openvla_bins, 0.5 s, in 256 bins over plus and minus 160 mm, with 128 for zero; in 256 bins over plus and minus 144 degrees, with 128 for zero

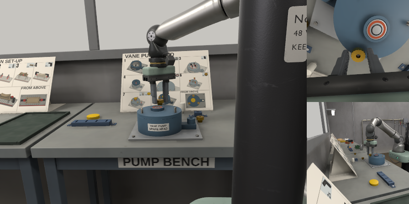R 25 -9 814, 4 97 22, -87 15 -47, 35. Camera 272, -4 -97 -22

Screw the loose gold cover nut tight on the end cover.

128 129 128 130 182 141 1
